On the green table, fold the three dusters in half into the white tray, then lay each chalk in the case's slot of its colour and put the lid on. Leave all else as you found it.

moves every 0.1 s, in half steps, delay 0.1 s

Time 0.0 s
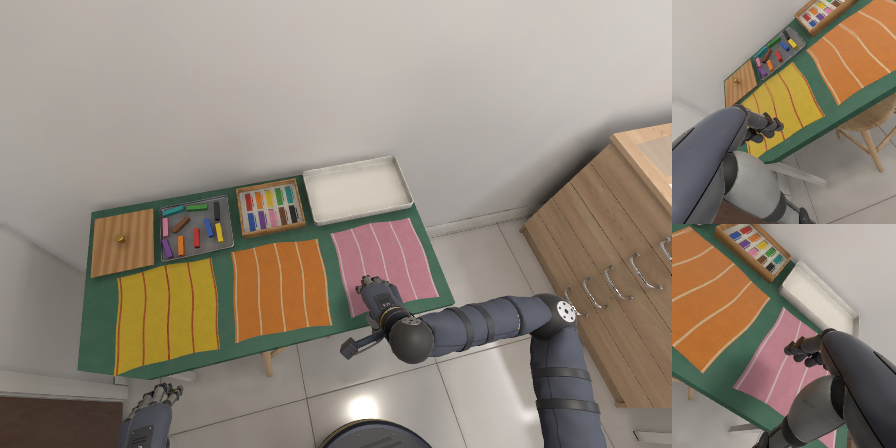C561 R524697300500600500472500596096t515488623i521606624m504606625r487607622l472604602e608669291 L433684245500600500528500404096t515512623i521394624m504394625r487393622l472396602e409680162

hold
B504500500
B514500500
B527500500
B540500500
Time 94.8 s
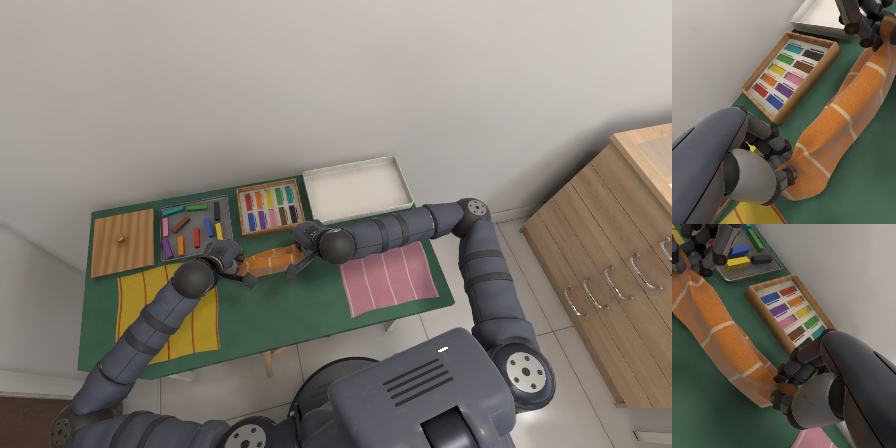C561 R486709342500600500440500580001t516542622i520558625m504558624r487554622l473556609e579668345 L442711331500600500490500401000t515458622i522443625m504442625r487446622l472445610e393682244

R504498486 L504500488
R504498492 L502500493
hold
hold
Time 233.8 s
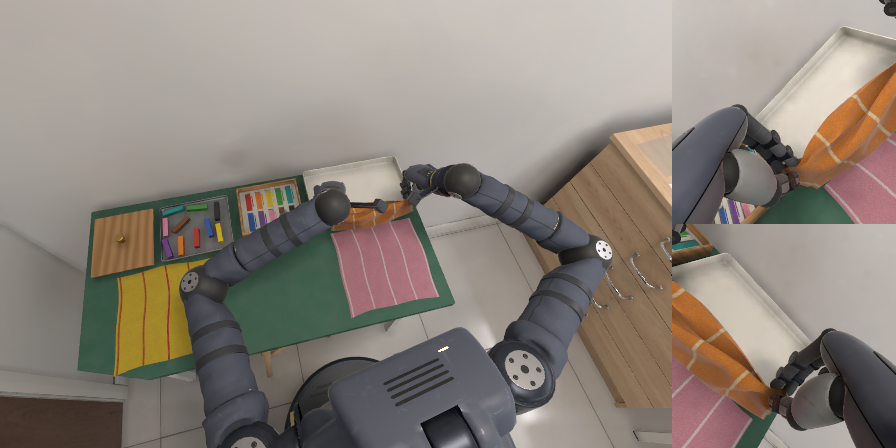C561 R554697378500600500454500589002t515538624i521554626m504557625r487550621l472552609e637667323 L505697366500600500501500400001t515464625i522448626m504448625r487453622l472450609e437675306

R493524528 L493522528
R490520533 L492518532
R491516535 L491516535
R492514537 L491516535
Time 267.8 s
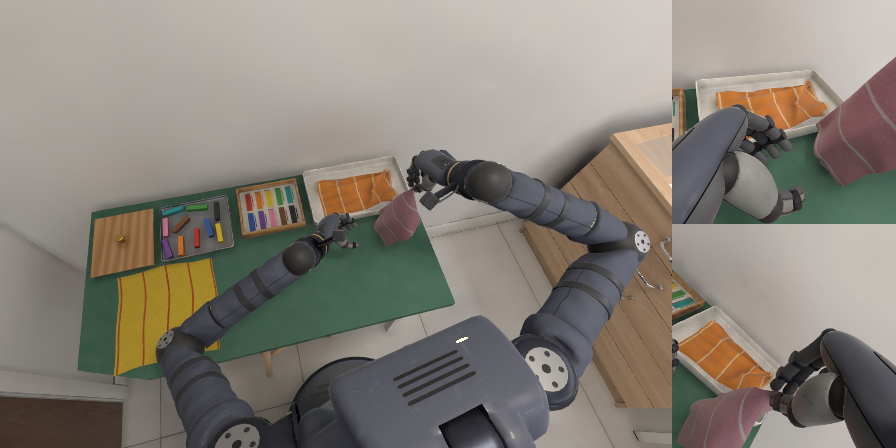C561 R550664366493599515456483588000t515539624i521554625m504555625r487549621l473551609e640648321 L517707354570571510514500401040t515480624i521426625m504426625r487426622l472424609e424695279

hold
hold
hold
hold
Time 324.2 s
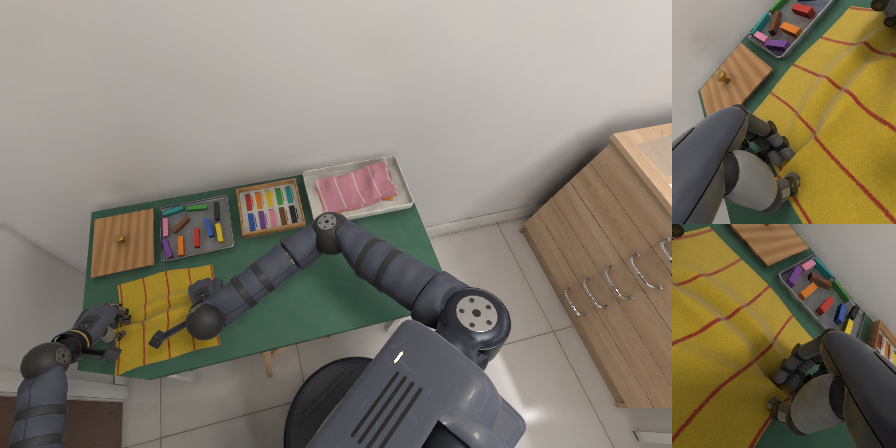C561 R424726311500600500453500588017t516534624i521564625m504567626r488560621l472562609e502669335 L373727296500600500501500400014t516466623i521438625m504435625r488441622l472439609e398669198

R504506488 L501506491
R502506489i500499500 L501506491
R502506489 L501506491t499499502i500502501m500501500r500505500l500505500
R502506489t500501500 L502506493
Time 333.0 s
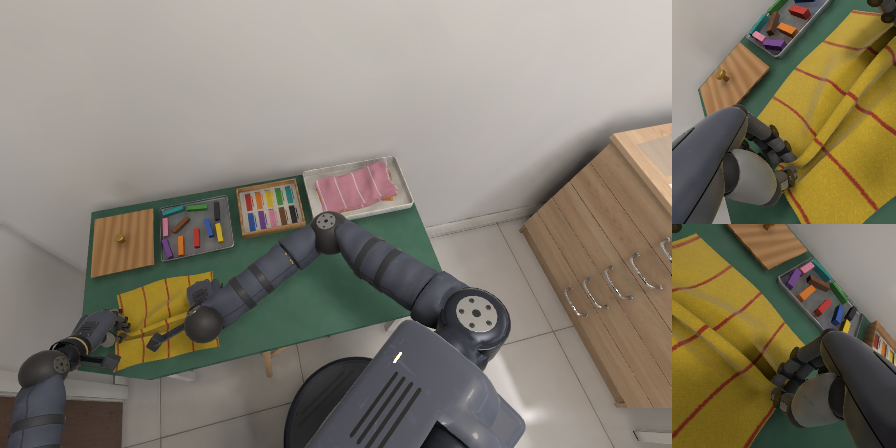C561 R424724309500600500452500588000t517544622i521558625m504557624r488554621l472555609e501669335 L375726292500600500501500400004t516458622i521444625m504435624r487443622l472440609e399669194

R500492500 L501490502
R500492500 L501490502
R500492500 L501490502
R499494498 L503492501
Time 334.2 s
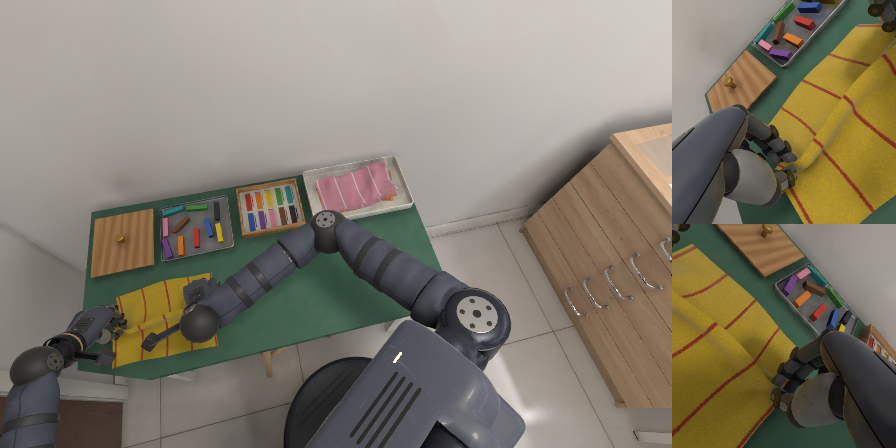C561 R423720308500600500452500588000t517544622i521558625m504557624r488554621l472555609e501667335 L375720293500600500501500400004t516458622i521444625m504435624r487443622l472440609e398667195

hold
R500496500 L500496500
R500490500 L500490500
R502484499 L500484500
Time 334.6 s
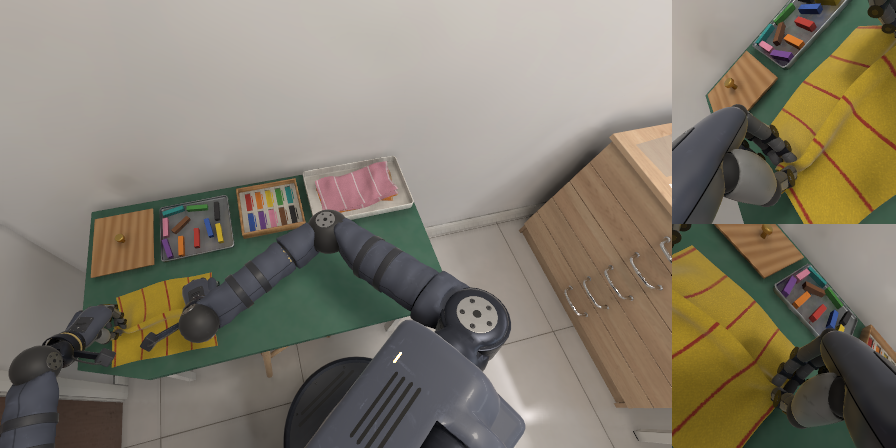C561 R423719308500600500452500588000t517544622i521558625m504557624r488554621l472555609e500667335 L375719293500600500501500400004t516458622i521444625m504435624r487443622l472440609e398667195

R502482499 L500482500
R501482502 L501482502e497486499
R501482502 L501482502
R500482500 L501482502
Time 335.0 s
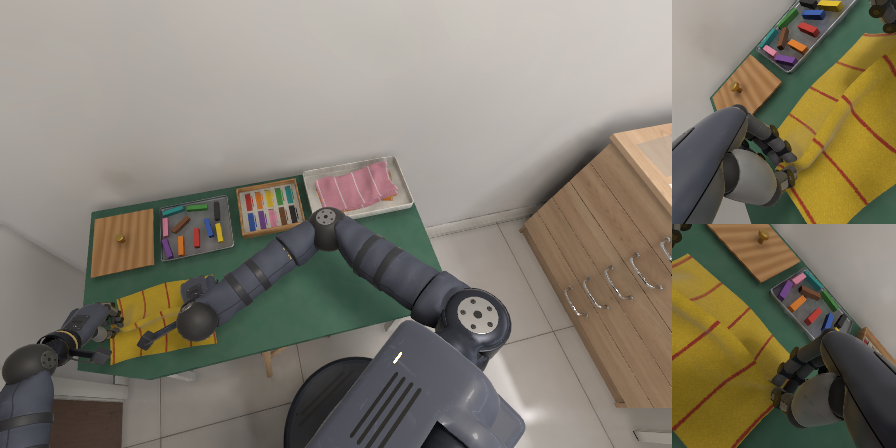C561 R424715309500600500452500588000t517544622i521558625m504557624r488554621l472555609e500665336 L375715294500600500501500400004t516458622i521444625m504435624r487443622l472440609e398665195

R500482500 L501482502
R499482498 L500482500
R500482500e499482503 L500482500
R500482500e496476501 L501482502
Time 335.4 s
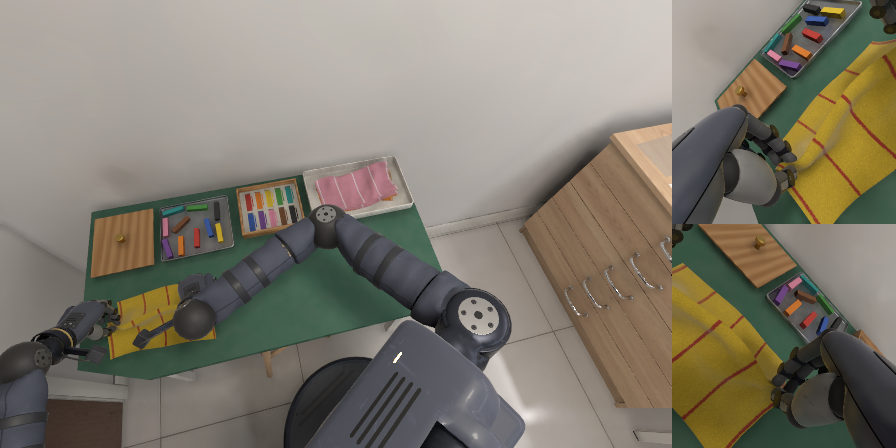C561 R423711308500600500452500588000t517544622i521558625m504557624r488554621l472555609e500663336 L375711294500600500501500400004t516458622i521444625m504435624r487443622l472440609e398663195

R500482500e496474501 L501482502
R500482500 L501482502
R500482500 L498480501
R500482500 L499482503
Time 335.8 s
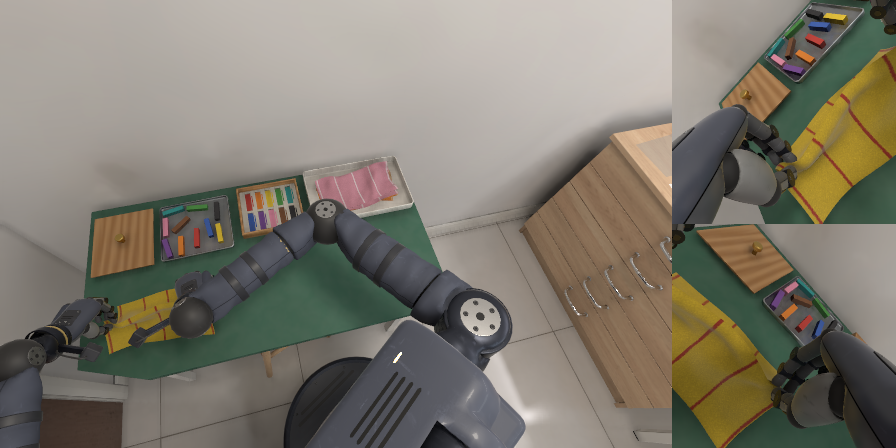C561 R423707308500600500452500588000t517544622i521558625m504557624r488554621l472555609e500658336 L375707294500600500501500400004t516458622i521444625m504435624r487443622l472440609e397662195

R500482500 L501482502
R500482500 L501482502
R500482500 L500482500
R500482500 L501482502
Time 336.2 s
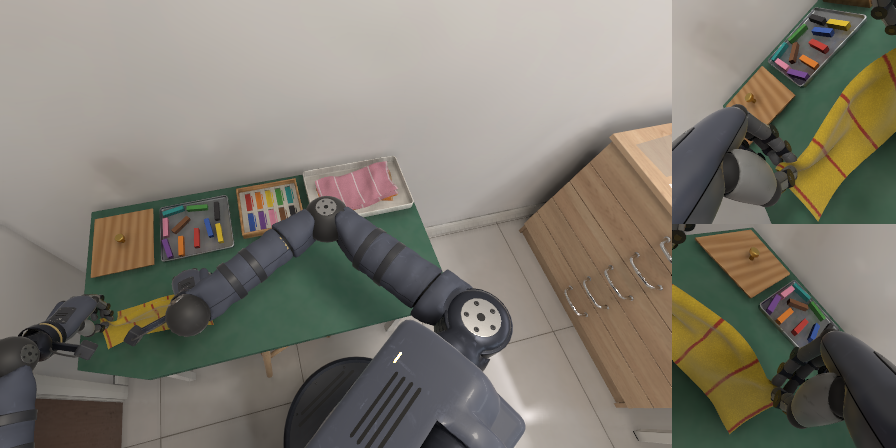C561 R423703308500600500452500588000t517544622i521558625m504557624r488554621l472555609e499655336 L375703295500600500501500400004t516458622i521444625m504435624r487443622l472440609e397661195

R500480500e498474501 L501482502
R500480500e498468501 L501482502
R502482499e497476499 L500482500
R502482499e501482502 L501480502
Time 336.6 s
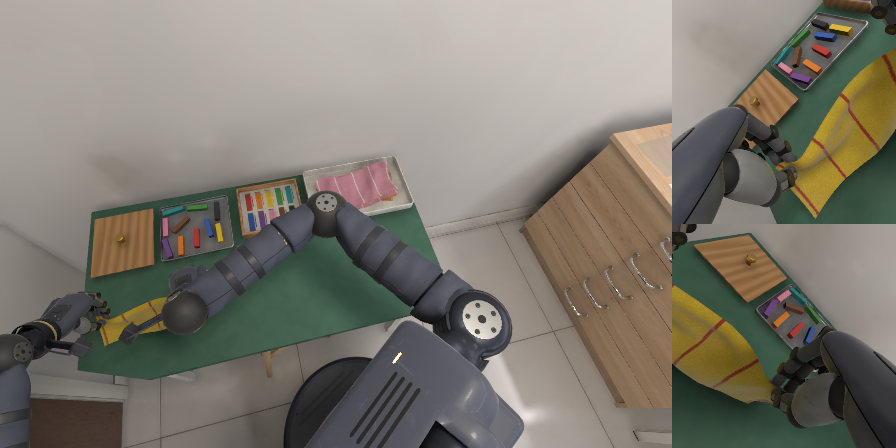C561 R423699308500600500452500588000t517544622i521558625m504557624r488554621l472555609e499651337 L375700295500600500501500400004t516458622i521444625m504435624r487443622l472440609e397660196

R500482500 L501482502
R500484500 L501482502
R500484500 L501482502
R500482500 L501482502
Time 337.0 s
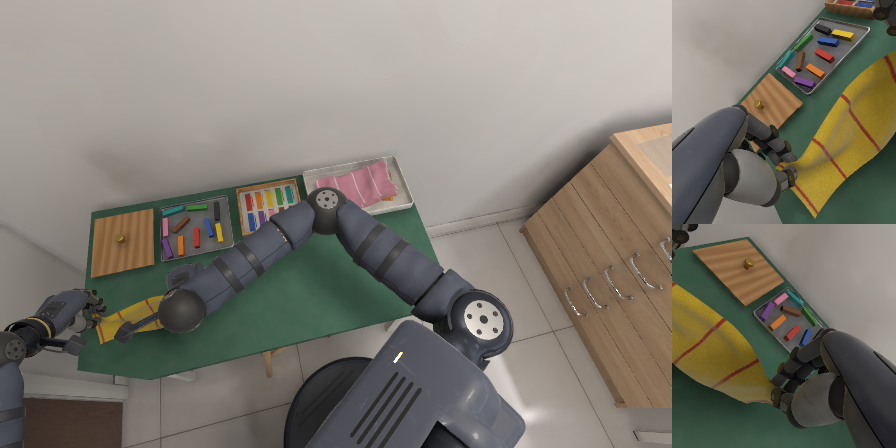C561 R423696308500600500452500588000t517544622i521558625m504557624r488554621l472555609e499648337 L375696295500600500501500400004t516458622i521444625m504435624r487443622l472440609e397658197

R500482500 L500484500
R500486500 L500486500
R500490500e503484501 L501490502
R500494500 L501494502
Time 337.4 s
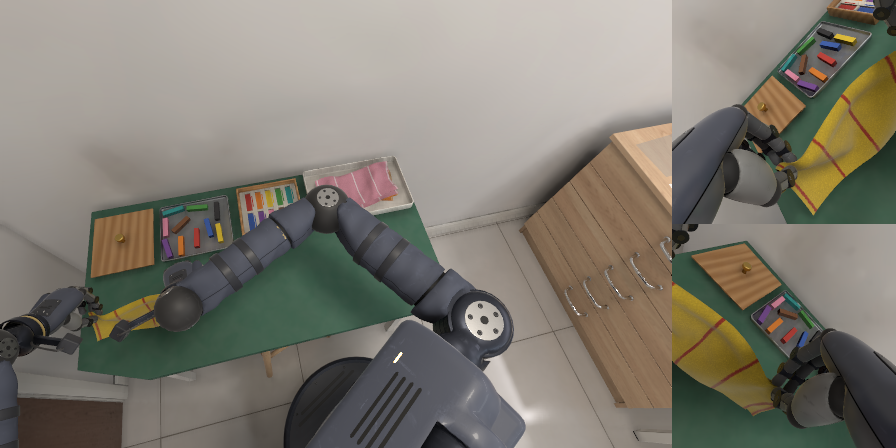C561 R423692308500600500452500588000t517544622i521558625m504557624r488554621l472555609e499646337 L375692295500600500501500400004t516458622i521444625m504435624r487443622l472440609e396657197

hold
hold
hold
hold
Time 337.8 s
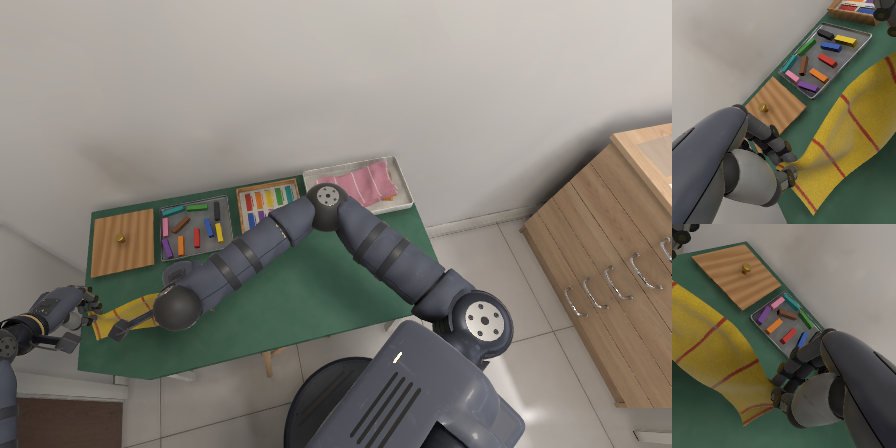C561 R423692308500600500452500588000t517544622i521558625m504557624r488554621l472555609e499644336 L375692295500600500501500400004t516458622i521444625m504435624r487443622l472440609e396657197

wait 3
R503500503 L503498501
R509498507500498500500 L508498504500498500500
R513496512 L516498509
R519496517500496500500 L521496512500496500500
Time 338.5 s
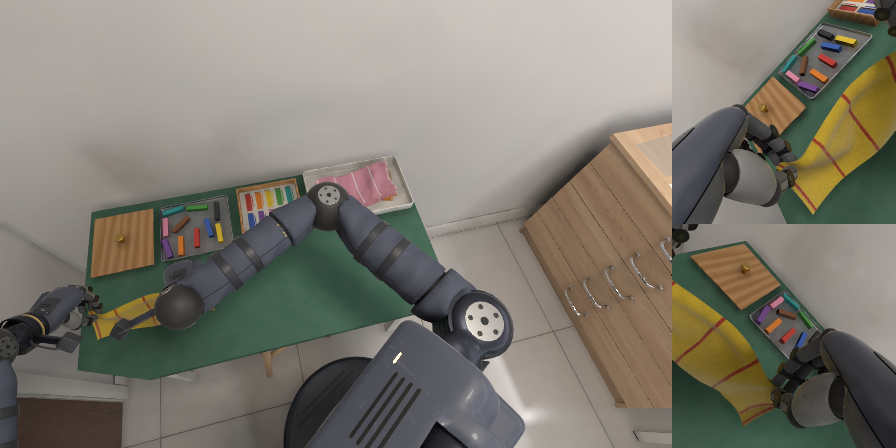C561 R424692309500600500452500588000t517544622i521558625m504557624r488554621l472555609e500644337 L375692296500600500502500400004t516458622i521444625m504435624r487443622l472440609e396657197

R525496523500496500500 L524494515500494500500
R529496528500494500500 L530494519500494500500
R533494533500494500500 L538494523501494502500
R536492536500494500500 L542494523500494500500
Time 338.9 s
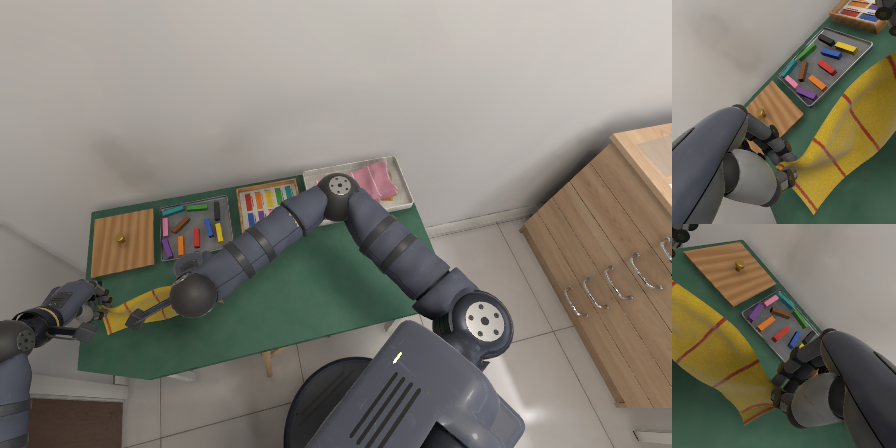C561 R429691314500600500449500586000t517544622i521558625m504557624r488554621l472555609e506643343 L381691299500600500505500400004t516458622i521444625m504435624r487443622l472440609e396657199

R541492539500492500500 L545492527500492500500e498488518
R544492542500490500500 L548492530500490500500
R546492547499490498500 L553490530500490500500
R549490549499492498500 L555492532500492500500
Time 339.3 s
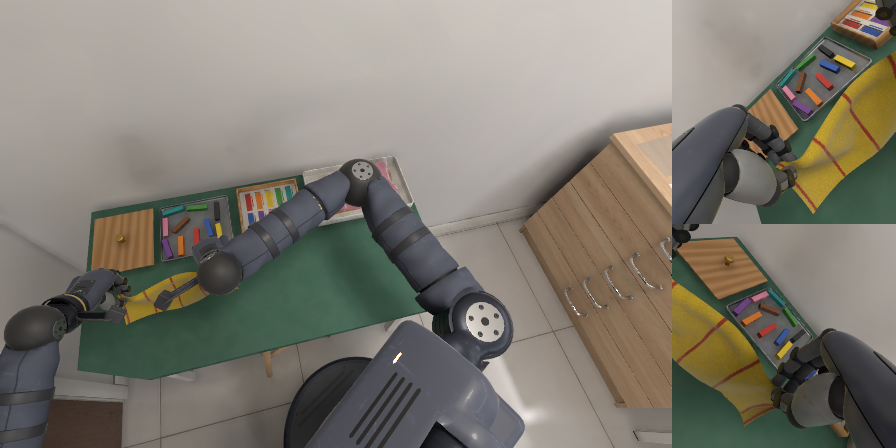C561 R438689322500600500444500583000t517544622i521558625m504557624r488554621l472555609e517642351 L390689305500600500512500401004t516458622i521444625m504435624r487443622l472440609e396655203

R551490550500490500500 L556490533500490500500
R552490552500490500500 L559490537500490500500
R552490552500490500500 L562490538500490500500
R554492553500490500500 L561492536500488500500
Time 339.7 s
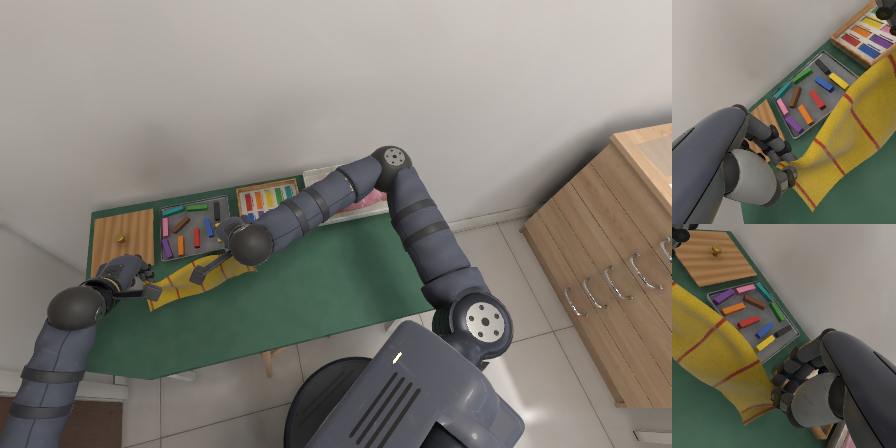C561 R449687334500600500438500578000t517544622i521558625m504557624r488554621l472555609e533641359 L403687313500600500519500402003t516458622i521444625m504435624r487443622l472440609e396654211

R554496553500490500500 L561494536500488500500
R552498552500488500500 L563498535500490500500
R552500552499488498500 L563500535500490500500e510488554
R552500552499490498500 L561500536500490500500e513486555
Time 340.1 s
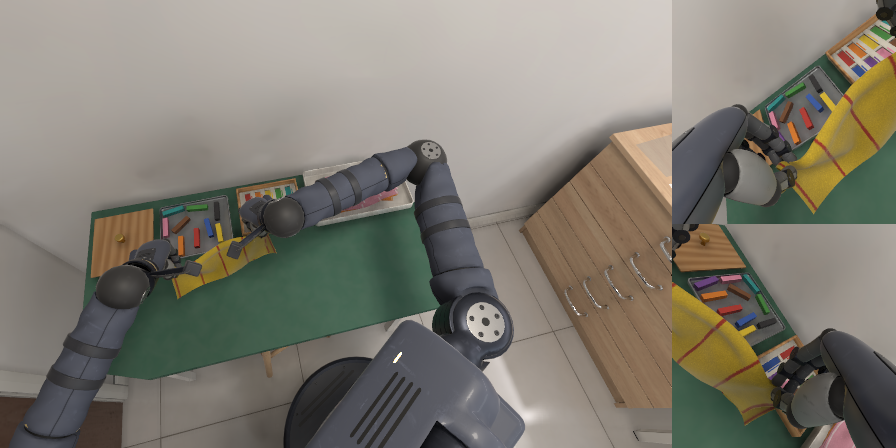C561 R461686345500600500431500573000t517544622i521559625m504557624r488554621l472555609e551642363 L417686321500600500527500404003t515458622i521444625m504435624r487443622l472440609e397654222

R549498551500490500500 L559498535500490500500e518498557
R548500547500490500500e573506498 L556500533500490500500e520498557
R545502546500492500500 L554502532500490500500
R542500542500492500500 L551500531500490500500
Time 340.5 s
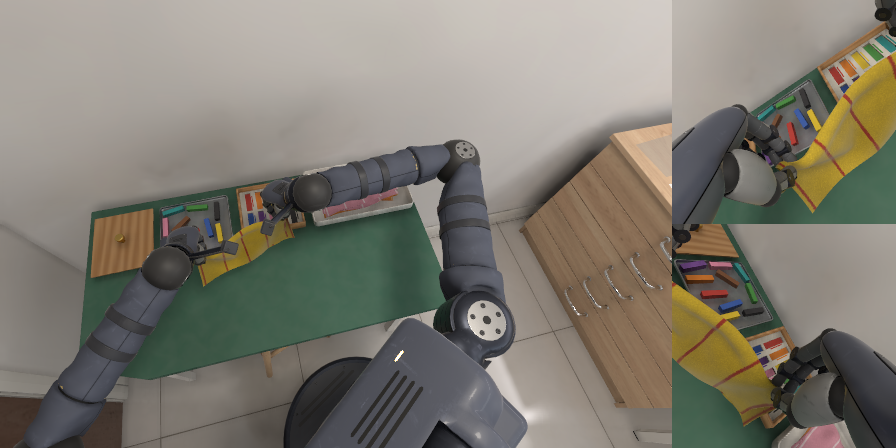C561 R472686357500600500426500567000t517544622i521559625m504557624r488554621l472555609e568643364 L430686328500600500535500406003t515458622i521444625m504435624r487443622l472440609e401652235

R537496540500492500500 L548496530500492500500
R536500536500494500500 L545500525500492500500
R533500533500494500500 L540500522500494500500
R529500528500494500500 L534500520500494500500
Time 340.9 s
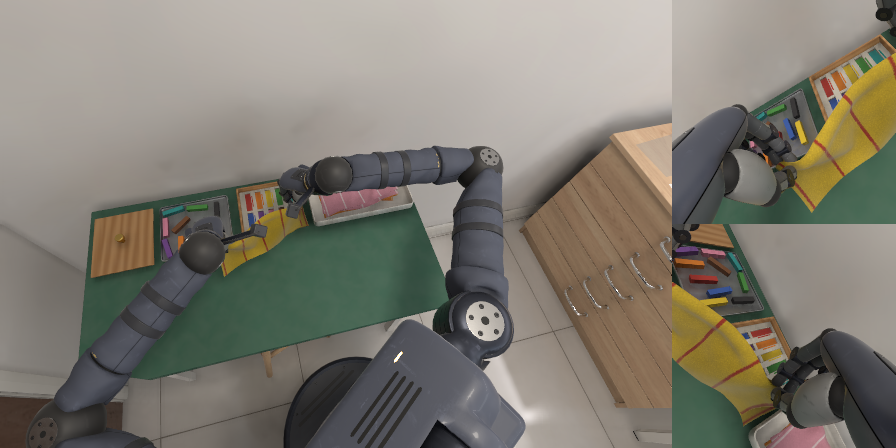C561 R481686366500600500422500563000t517544622i521559625m504557624r488554621l472555609e580645362 L441686335500600500541500409003t515458622i521444625m504435624r487443622l472440609e406651246

R522500522500494500500 L527500516
R517500519 L522500514501496502500
R513500512500498500500 L516500509
R509498507 L510500505500498500500
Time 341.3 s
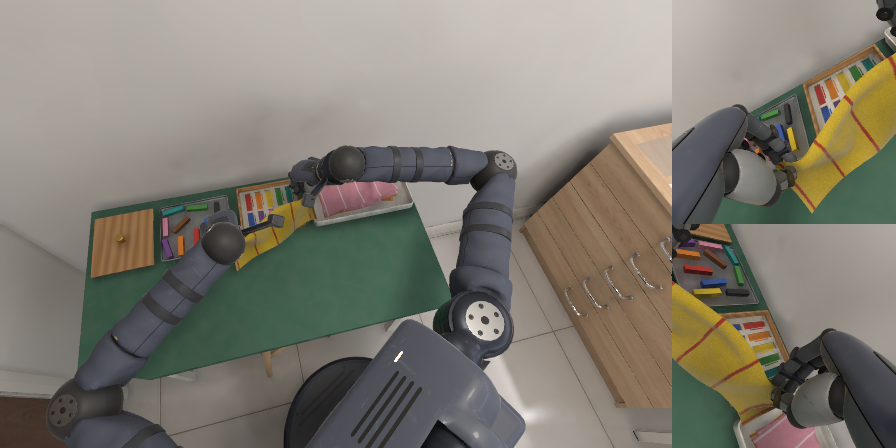C561 R486686371500600500420500559000t517544622i521559625m504557624r488554621l472555609e586646360 L447686339500600500545500411003t515458622i521444625m504435624r487443622l472440609e410651252

hold
hold
hold
hold
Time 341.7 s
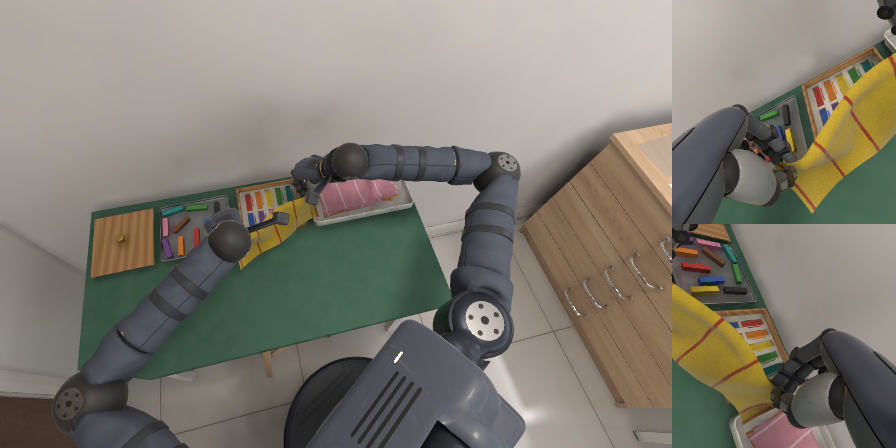C561 R487686372500600500419500559000t517544622i521559625m504557624r488554621l472555609e588646360 L449686340500600500546500411003t515458622i521444625m504435624r487443622l472440609e411651254

hold
B500500498
B500500490
B500500475
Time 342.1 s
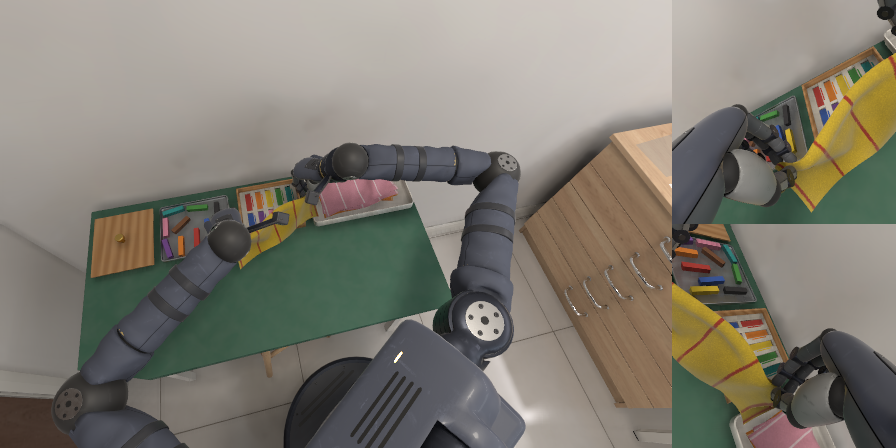C561 R487686372500600500419500559000t517544622i521559625m504557624r488554621l472555609e588646360 L449686340500600500545500411003t515458622i521444625m504435624r487443622l472440609e411651254

R503500501 L503500501 B500500459
L505498502 B500500447
R505500502 L505498502 B500500438
B500500432
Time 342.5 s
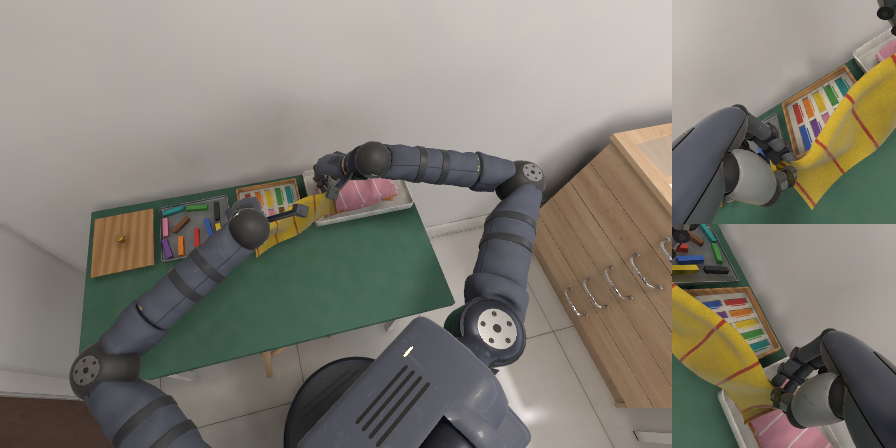C561 R503686376500600500427500568000t517544622i521559625m504557624r488554621l472555609e602646353 L461686348500600500535500406003t515458622i521444625m504435624r487443622l472440609e415651267

R501500497 L502500499 B500500431
R501500497 B500500433
B500500438
B500500447
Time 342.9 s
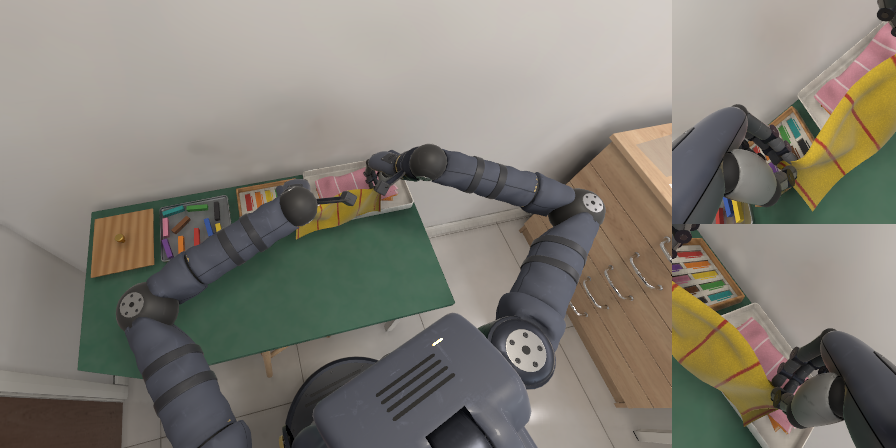C561 R535686379500600500442500582000t517544622i521558625m504557624r488554621l472555609e626646335 L488686360500600500515500401003t515458622i521444625m504435624r487443622l472440609e425651291

B500500459
R496500499 L496500499 B500500473
B500500488
R494498500 L496500499
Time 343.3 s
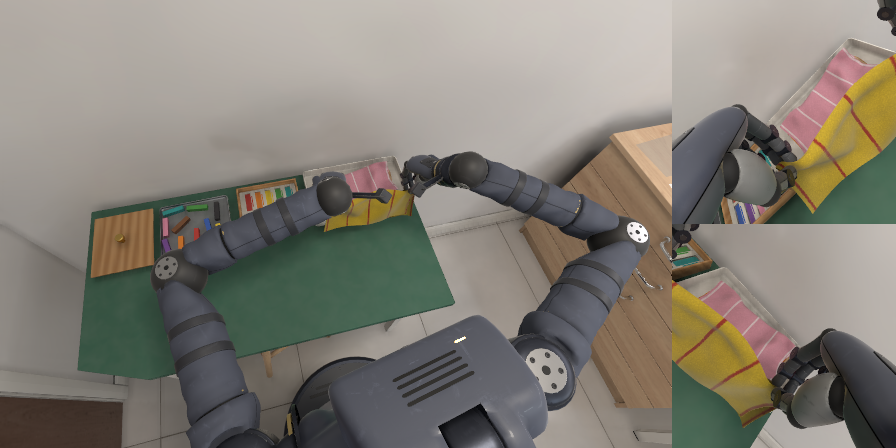C561 R554686377500600500454500589000t517544622i521558625m504557624r488554621l472555609e639646322 L506686365499600500502500400003t515458622i521444625m504435624r487443622l472440609e434651305

R496498501
hold
R502500499
hold
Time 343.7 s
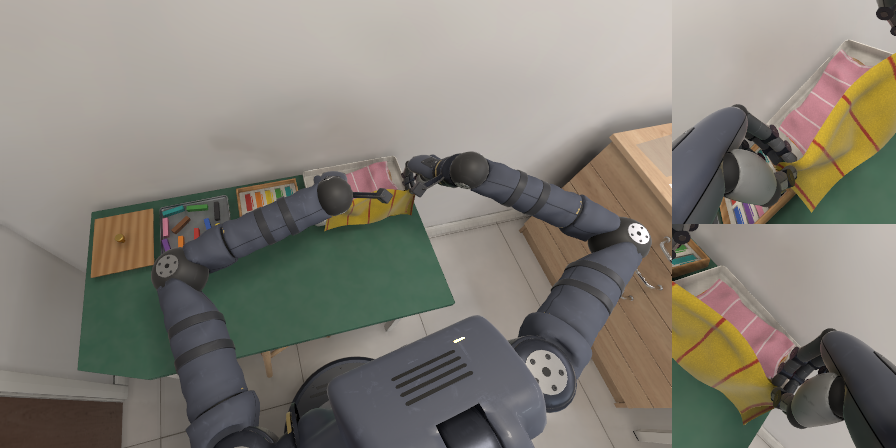C561 R554686377500600500454500589000t517544622i521558625m504557624r488554621l472555609e639646322 L505686365500600500501500400003t515458622i521444625m504435624r487443622l472440609e434651305

hold
hold
hold
hold
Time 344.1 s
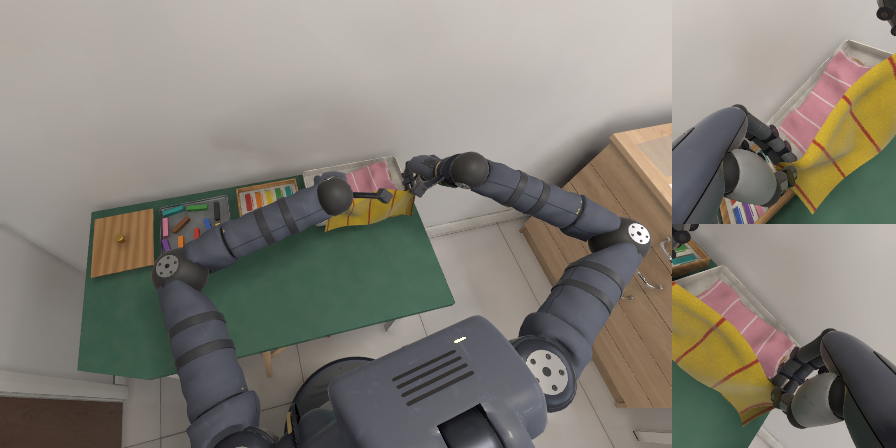C561 R554686377500600500454500589000t517544622i521558625m504557624r488554621l472555609e639646322 L505686365500600500501500400003t515458622i521444625m504435624r487443622l472440609e434651305

hold
R500506500 L500506500
R501512502 L498512501
R499518503 L499518503
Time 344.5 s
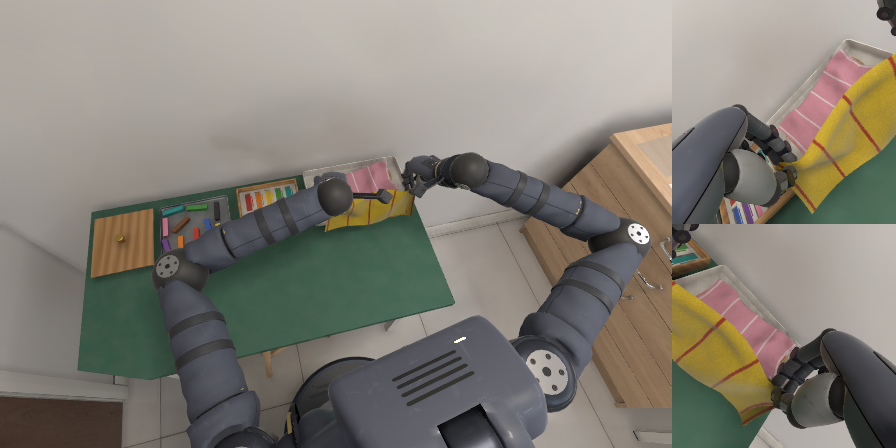C561 R554687377500600500454500589000t517544622i521558625m504557624r488554621l472555609e639646322 L505687365500600500501500400003t515458622i521444625m504435624r487443622l472440609e434651305

R499522503 L501522502
R499526503 L499526503
R500528506 L498530505
R498530511 L496530512
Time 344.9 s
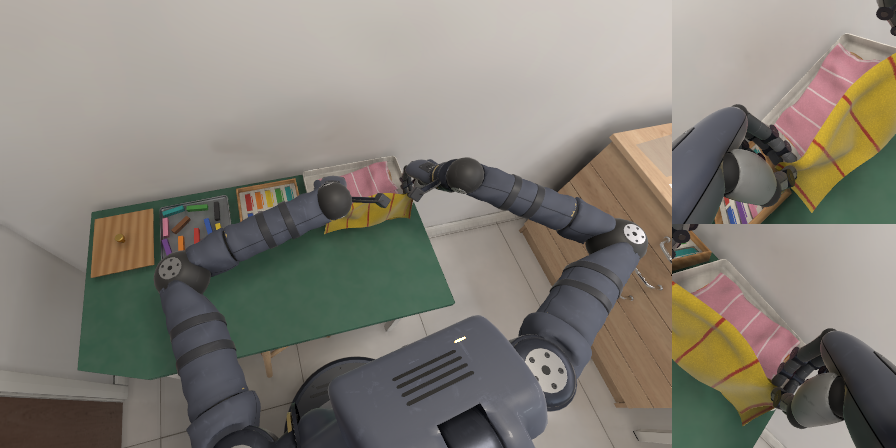C561 R554692378500600500454500589000t517544622i521558625m504557624r488554621l472555609e639648322 L505692366500600500501500400003t515458622i521444625m504435624r487443622l472440609e434654304

R495530517 L497528516
R495524523 L495522523
R494518525 L493518528499502498500
R493512528500500500500 L493514528
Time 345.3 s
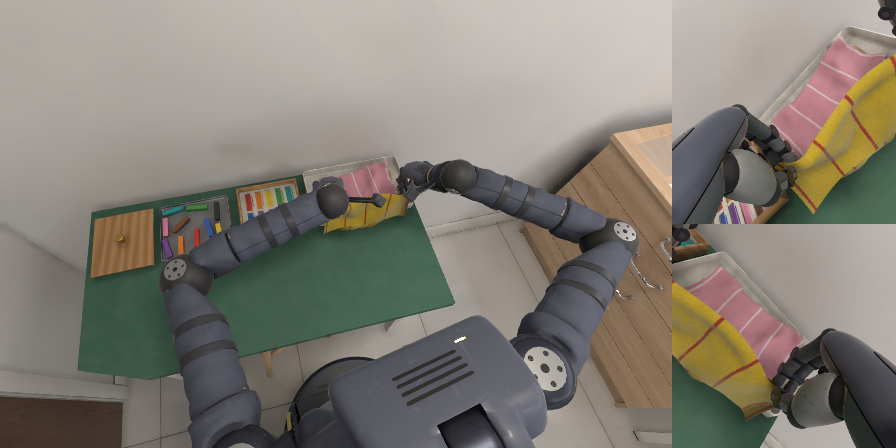C561 R553698382500600500454500589000t517544622i521558625m504557624r488554621l472555609e637650323 L504698370500600500501500400003t515458622i521444625m504435624r487443622l472440609e434657304

R492510530 L493512528500500500500
R492512532497500499500 L492510530
R492512530 L492510532498500501500
R492512530 L492512532
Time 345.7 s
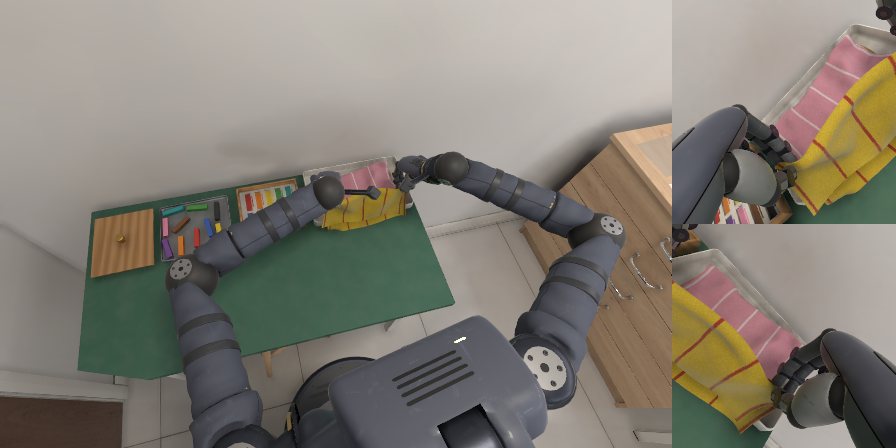C561 R552701389501600498454502589000t517544622i521558625m504557624r488554621l472555609e633651327 L502701377500600499501499400003t515458622i521444625m504435624r487443622l472440609e436659305

R492512530 L493514530e510498505
R493512530500500500500 L493514528500500500500
R493514530 L491512529
R491516529497500499500 L493514528498500501500
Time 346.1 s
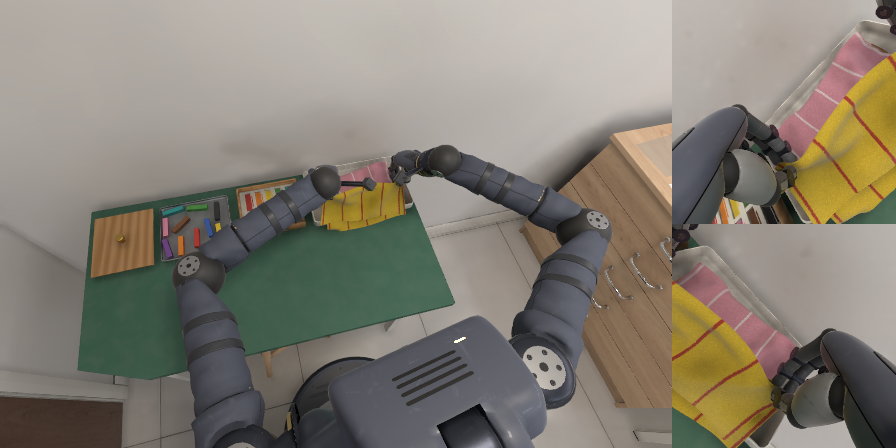C561 R550704396501600498454502589000t517544622i521558625m504557624r488554621l472555609e629653330 L501704384500600498501498400003t515458622i521444625m504435624r487443622l472440609e439659307

R493516528 L493516530
R493516528 L492518530
R493516528 L493516528499500498500
R493516528499500498500 L493516528497500499500
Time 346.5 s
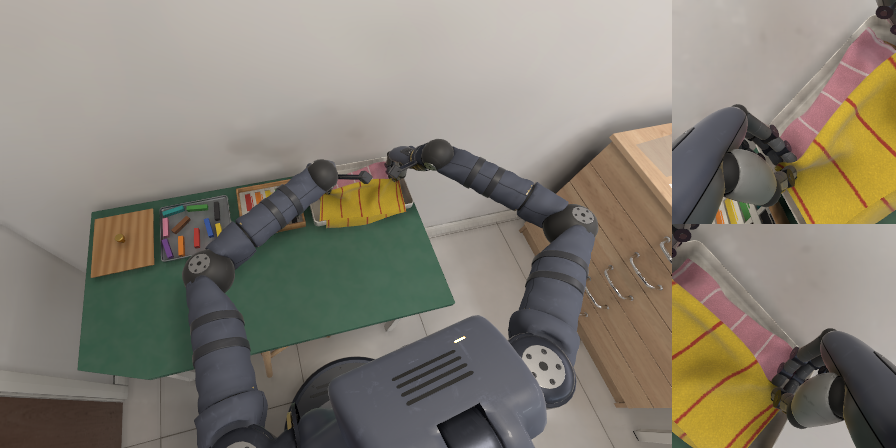C561 R548708402502600497454504589000t517544622i521558625m504557624r488554621l472555609e624654333 L499708390500600496501496400003t515458622i521444625m504435624r487443622l472440609e443660308

R493516530 L493518528
R493518528 L493518528
R493518528498502501500 L493518528500500500500
R492520526 L492518526
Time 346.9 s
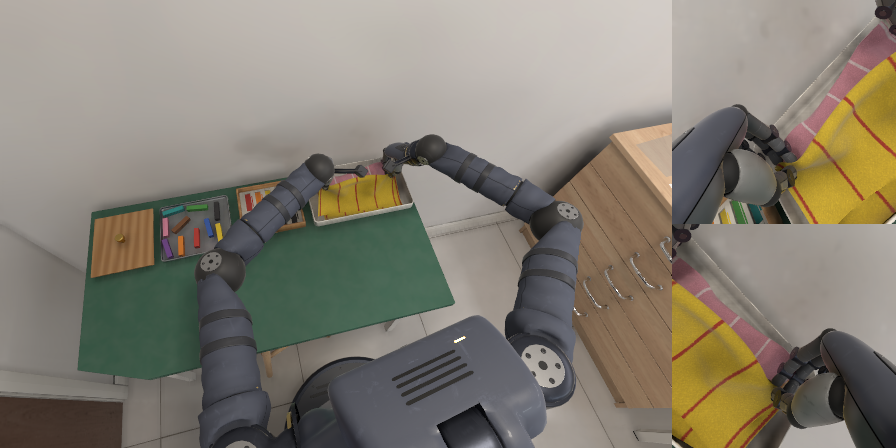C561 R547712409502600496454505588000t517544622i521558625m504557624r488554621l472555609e619656336 L498712397500600495500495400003t515458622i521444625m504435624r487443622l472440609e448662309

R492520526499500498500 L494520525498500501500
R494520525 L493522523
R495518523500500500500 L495520523
R496516518 L496516520
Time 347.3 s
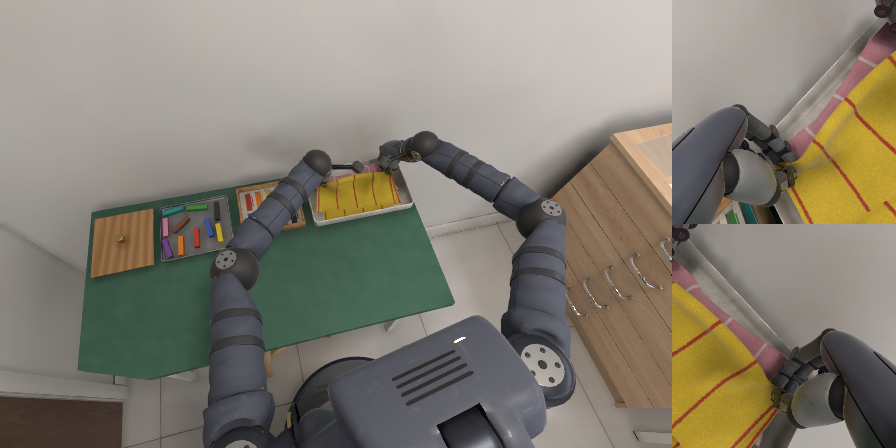C561 R545716414503600494454506589000t517544622i521558625m504557624r488554621l472555609e613658339 L496716402500600493500493400003t515458622i521444625m504435624r487443622l472440609e454663311

R495514517500500500500 L495512517500498500500
R496512512 L496510512
R499508509 L497508510
R498502505
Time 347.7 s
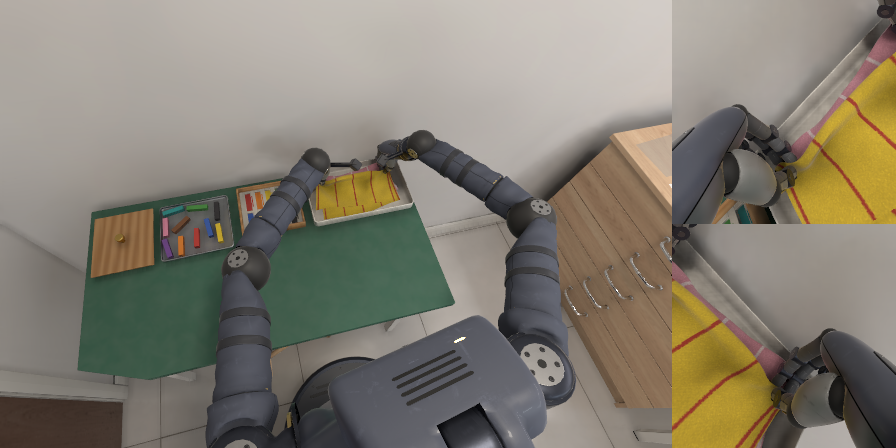C561 R545719418503600494454507589000t517544622i521558625m504557624r488554621l472555609e609660340 L495719406500600493501493400003t515458622i521444625m504435624r487443622l472440609e460664312

hold
hold
hold
L500502500
R501502502t499502499i500496499m500499500r500502500l500502500 L499502503m500501500
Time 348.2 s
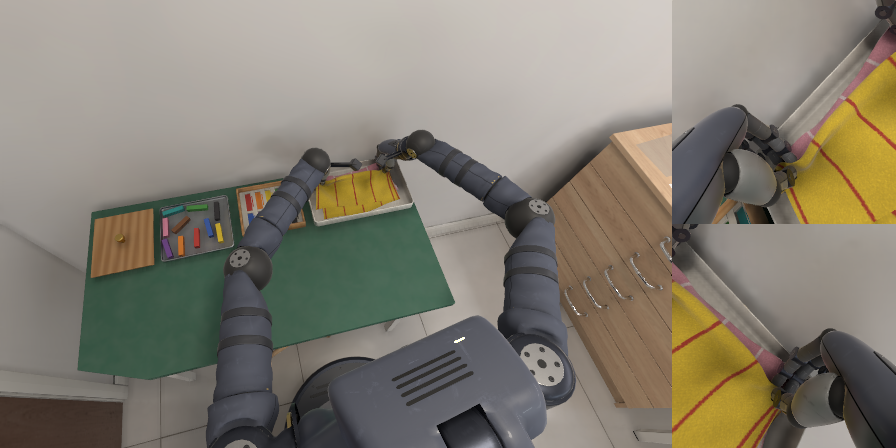C561 R544719418503600494454507589000t517544622i521558625m504557624r488554621l472555609e608660341 L495719406500600493501493400003t515458622i521444625m504435624r487443622l472440609e461664312

Rt499494501i499500500m500503501r500506500l500506500 Lt501496499i500504499r500499500l500499500
R499500503t499488502i500504500m500505501r500509500l499508500 L499500504t500506501i500496500m500500501r500495500l500495500
R498498505t499485503i500508501m500508501r500509500l500508500 L500498506t500512502i500492500r500492500l500493500
R498498507t499491501i500505500m500504500r500505500l501505500 L500496506t499513502i500492500r500494500
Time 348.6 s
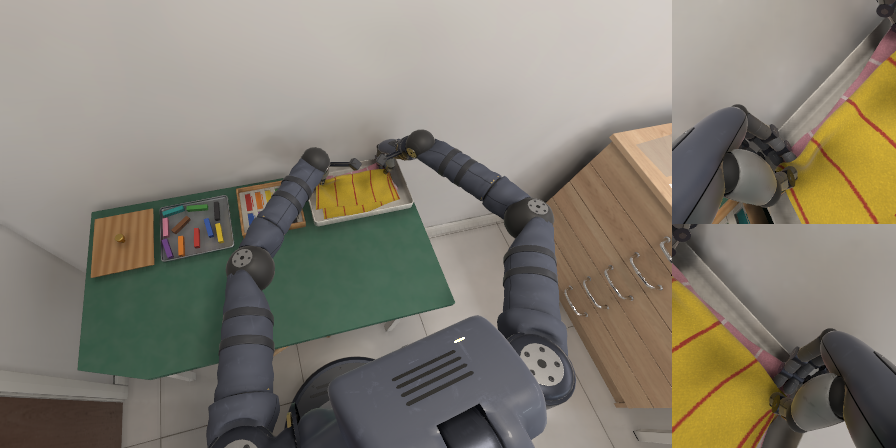C561 R544720419503600494454507589009t516536623i521560625m504560625r488561621l471562609e607660341 L495720407500600493501493400007t515461623i521443625m504436625r487440622l472437609e462664312

R499496504t500493500i500505500m500505500r500505500l501506500 L498496505502500499500t500510501i500492500m500498500r500495500l501495500
R499494503503500501500t500497500 L497494503r500497500
R497490503 L497492503503500501500m500498500
R499486504 L499486504t500501500l500499500
